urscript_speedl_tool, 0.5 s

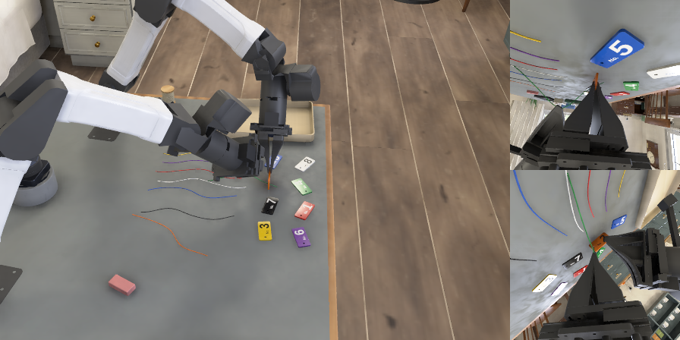R -21 733 883, 55 71 44, 9 -57 82, 0. L 43 771 940, -5 77 -64, 100 0 -8, 2. Camera 795, 1 64 77, 100 -1 0

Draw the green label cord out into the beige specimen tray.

speedl(in_tool([0.010, 0.051, -0.132, 0.00, 0.00, 0.00]), a=5) # right
rq_move(255) # right
speedl(in_tool([0.000, 0.000, 0.000, 0.00, 0.00, 0.00]), a=5) # left
rq_move(255) # left
